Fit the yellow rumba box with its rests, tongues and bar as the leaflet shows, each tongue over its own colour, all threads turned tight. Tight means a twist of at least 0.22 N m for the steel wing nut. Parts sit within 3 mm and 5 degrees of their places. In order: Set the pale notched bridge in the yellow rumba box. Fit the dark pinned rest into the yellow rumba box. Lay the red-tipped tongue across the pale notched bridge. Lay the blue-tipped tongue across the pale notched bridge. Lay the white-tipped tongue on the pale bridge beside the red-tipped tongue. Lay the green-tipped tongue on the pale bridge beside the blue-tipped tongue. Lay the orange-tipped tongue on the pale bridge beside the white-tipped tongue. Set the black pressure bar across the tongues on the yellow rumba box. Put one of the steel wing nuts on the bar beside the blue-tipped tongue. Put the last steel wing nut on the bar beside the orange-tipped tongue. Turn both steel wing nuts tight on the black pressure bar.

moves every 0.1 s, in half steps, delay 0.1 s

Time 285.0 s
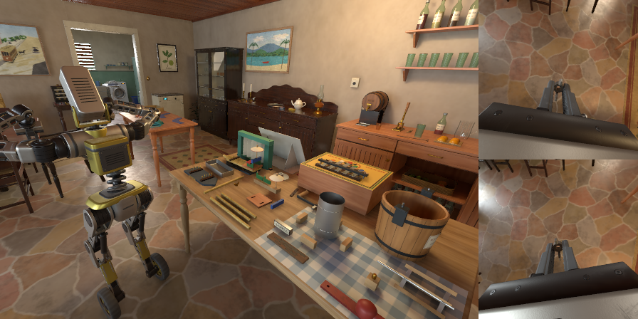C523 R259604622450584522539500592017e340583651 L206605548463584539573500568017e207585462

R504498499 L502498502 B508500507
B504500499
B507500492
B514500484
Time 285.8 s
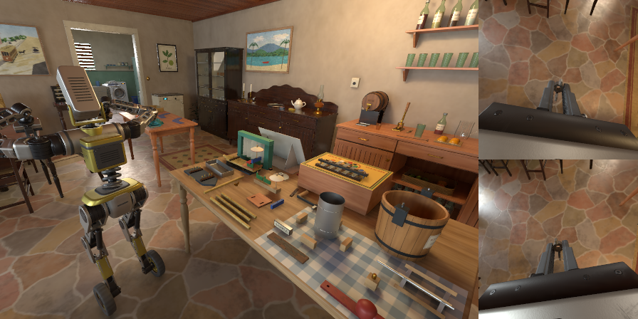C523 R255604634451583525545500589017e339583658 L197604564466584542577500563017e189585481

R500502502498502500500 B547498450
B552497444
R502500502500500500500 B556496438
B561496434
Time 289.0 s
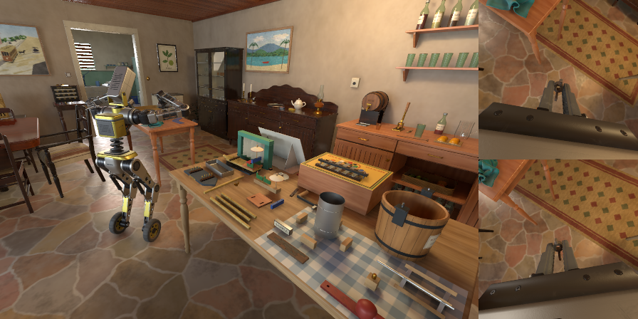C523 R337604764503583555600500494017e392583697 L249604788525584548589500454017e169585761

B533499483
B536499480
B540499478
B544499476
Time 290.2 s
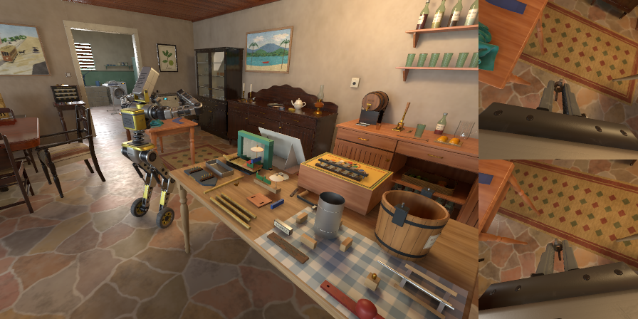C523 R380604803516583553596500471017e419583725 L300604847536584541575500434017e218585841

B570497463
B571497462
B572497461
B573498460
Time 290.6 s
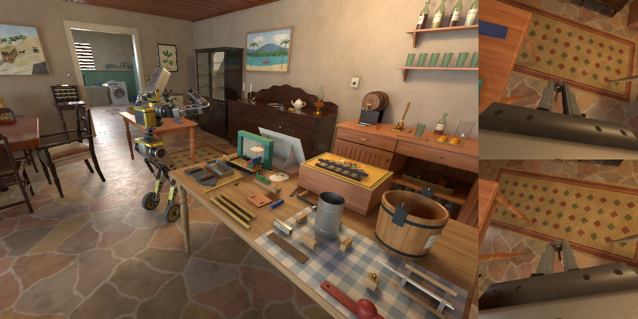C523 R404604818522584550592500460017e434583737 L330604871540584537567500426017e248585875

B574498460
B575497460
B575497460
B575497460
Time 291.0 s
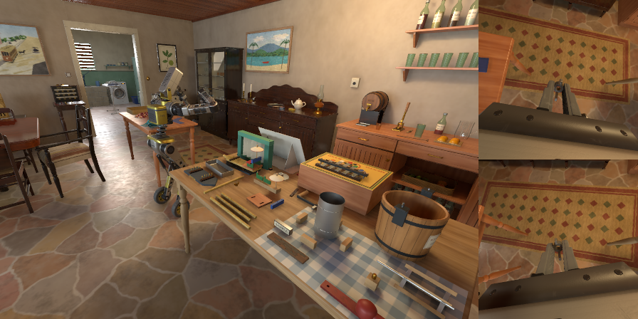C523 R431604831528584547586500449017e451583747 L364604893544584531558500418017e283585907

B575497460
B574497460
B573498461
B572498461
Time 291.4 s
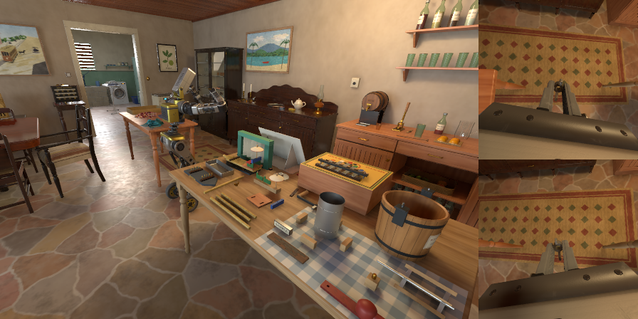C523 R460604840533584544579500439017e469583754 L401605910548584526547500412017e322585933

B571497462
B569497463
B567498464
B565498465
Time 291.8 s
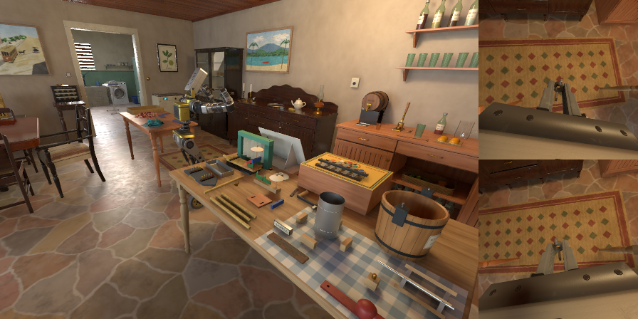C523 R487604846538584539572500430017e486583759 L437605922550584520537500407017e361585954

B563498466
B561498467
B558499469
B554499471
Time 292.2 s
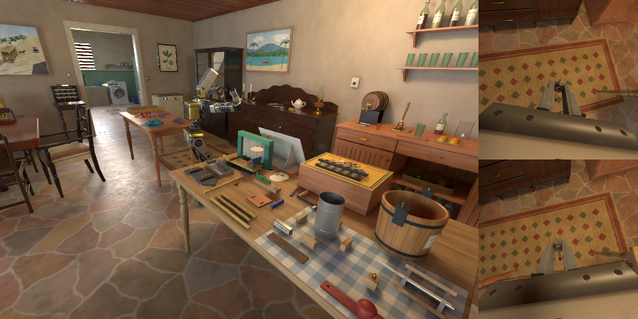C523 R512604848542584535564500423017e502583762 L470605929552584515527500404017e397585969

B551499473
B547498474
B544499476
B540499479
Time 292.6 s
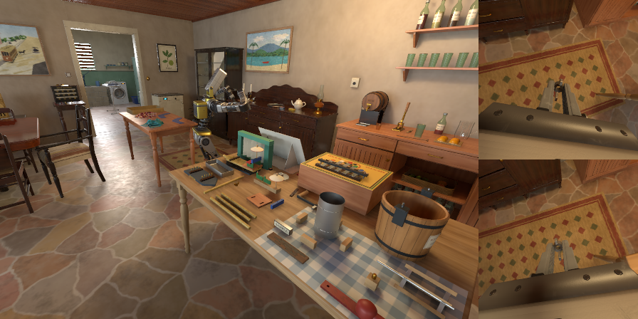C523 R533604848545584532558500418017e515583763 L497605932553584510519500402017e426585977

L498498500 B536500481
B532500483
R498500500 L498498500 B528500485
B524499487
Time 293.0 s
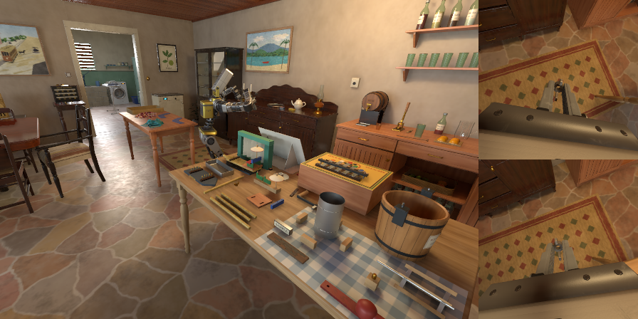C523 R546604848547584529553500415017e523583764 L515604933554584508514500401017e446585982

B520499489
B515500492
B510500495
B506500497
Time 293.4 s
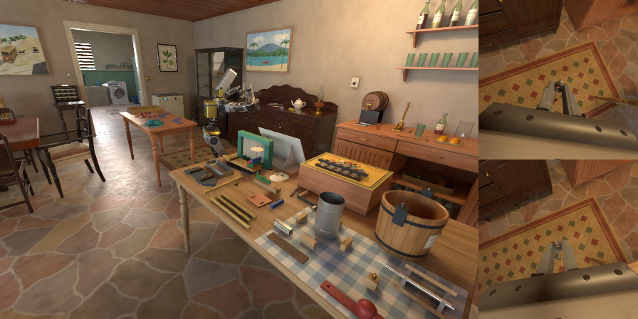C523 R554604847547584528550500414017e528583764 L525604933554584506511500401017e456585984

hold
B503500498
B506500496
B510500493
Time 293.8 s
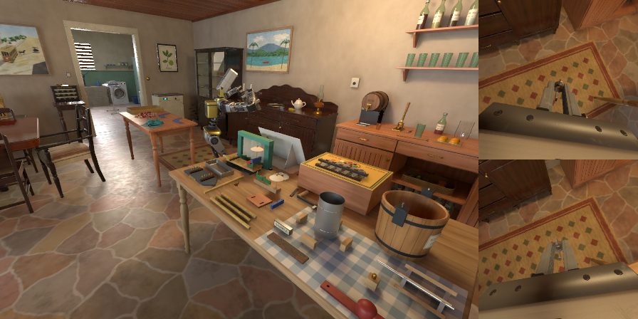C523 R555604846548583527550500413017e529583764 L527604933554584506510500401017e459585984

B514500491
B517500489
B521500486
B524500483
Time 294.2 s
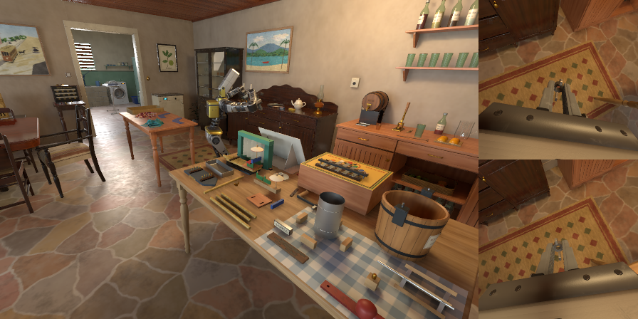C523 R561604845549583526547500412017e532583763 L535604932554584504507500400017e470585986

B528499481
B531499480
B534499478
B537499475
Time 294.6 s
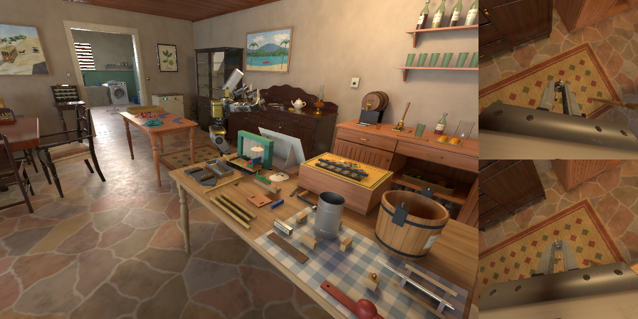C523 R572604841550583523542500409017e539583761 L552604930554584501501500400017e491585987

B541499472
B544499471
B547499469
B549499467
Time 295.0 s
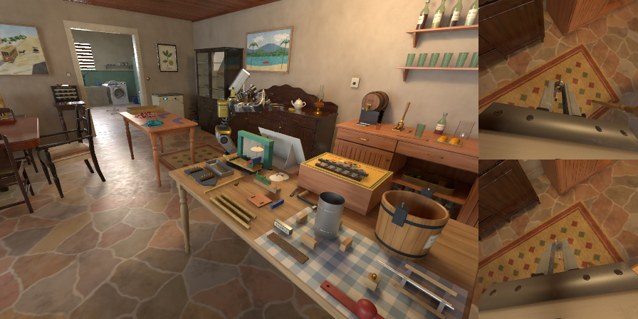C523 R588604835552583519534500406017e548583758 L575604925554584496493500400017e520585987

L502500498 B552498465
B555498464
B557498462
B559498460
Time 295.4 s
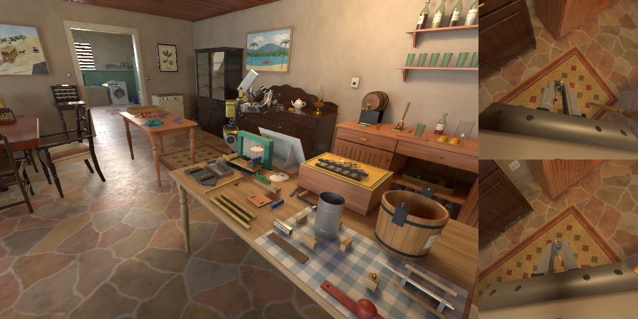C523 R607604825553583513524500403017e560583752 L605604916553584490482500402017e557585984

B562498458
R500500498 B564497457
B566497456
B567497455
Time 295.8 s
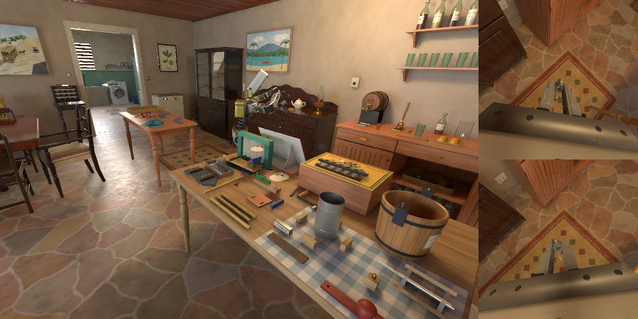C523 R628604811555584506511500401017e572583744 L637604901552584484470500405017e600585974

B569497454
B570497453
B572497452
B573497451
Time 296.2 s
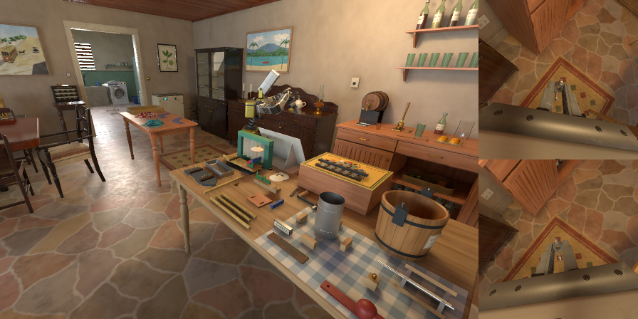C523 R649604792555584498497500400017e584583734 L671604880549584476456500410017e645585957

B574497451
B575497450
B575496450
B575496449
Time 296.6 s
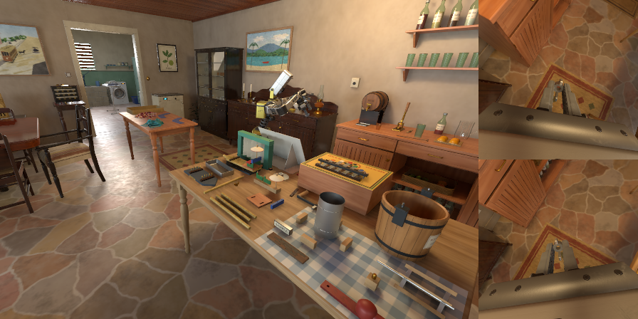C523 R669604769554583490482500402017e596583721 L704604853545584469443500418017e689585933

R500500498 B576496449
B576497449
B576497450
B576497450
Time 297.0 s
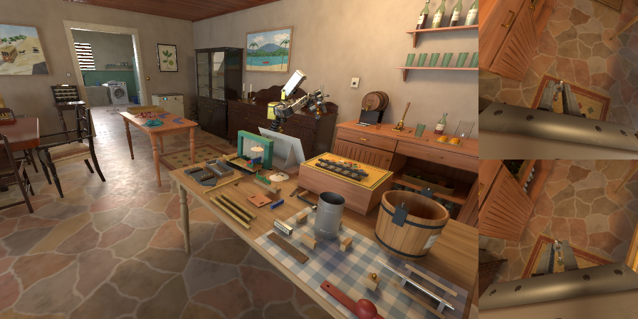C523 R685604742552584482467500406017e605583707 L732604820539584463431500427017e731585901

B575496449
B574496450
B574497451
B573497451
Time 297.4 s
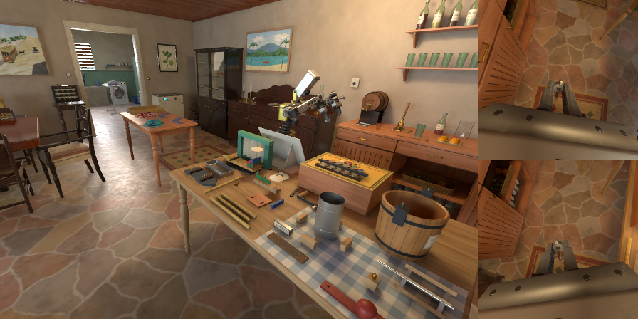C523 R696604714549584474453500412017e612583691 L755604783533584457421500439017e766585864

B572497452
B570497453
B569497454
B568497455
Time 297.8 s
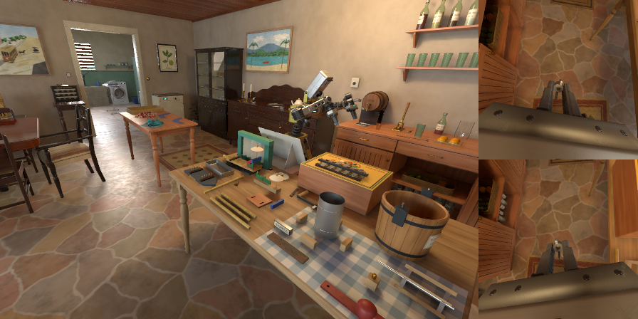C523 R703604686544584467441500420017e617583675 L771604746527584453413500451017e793585824

B566497456
B564497457
B561498459
B559498460
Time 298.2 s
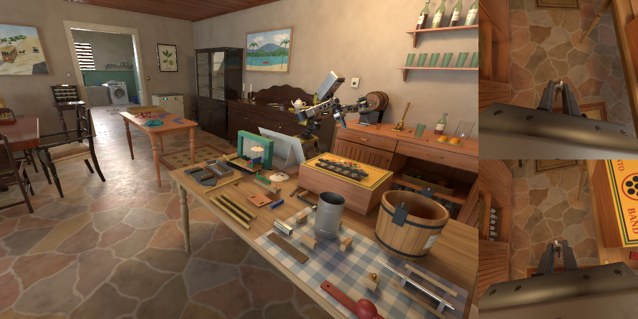C523 R706604659540584462430500428017e619583660 L781604709520584450407500463017e813585785

B557498462
B555498463
B552498465
B549499467
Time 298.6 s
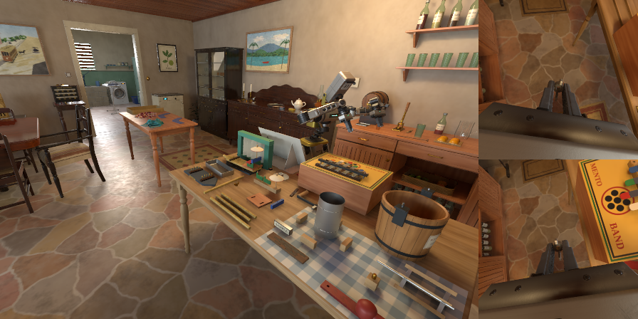C523 R705604636535584457423500437017e619583648 L786604677514584448403500474017e826585750

B546499469
L500500502 B544499471
B541499473
B537499475
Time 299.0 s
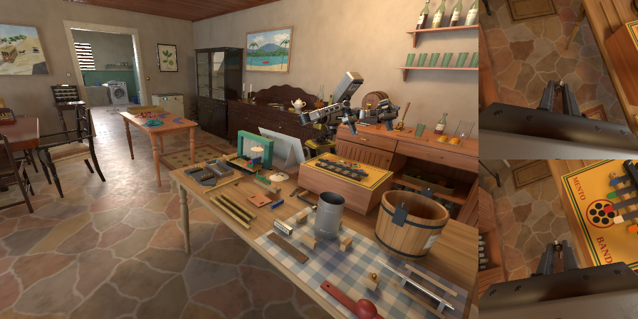C523 R703604617531584454417500444017e618583637 L787604651509584447401500483017e834585721

B534499477
B531499479
B528500482
R502500502 B524500484
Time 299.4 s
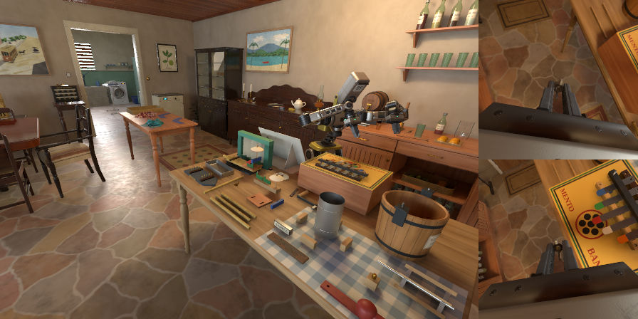C523 R700604604528584452413500450017e617583630 L786604632506584446401500490017e838585699

B520500486
L500498502 B517500489
B513500491
B510500493
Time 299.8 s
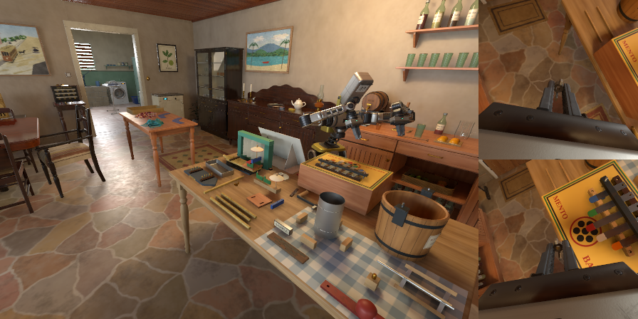C523 R698604597526584451412500453017e616583626 L785604621504584446400500494017e839585688

B506500496
hold
hold
hold
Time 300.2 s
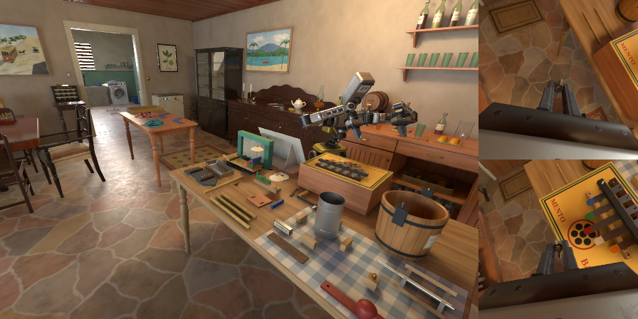C523 R697604595525584451411500454017e616583625 L785604618503584446400500495017e839585685

hold
hold
B500500498
B502500491
B505500481
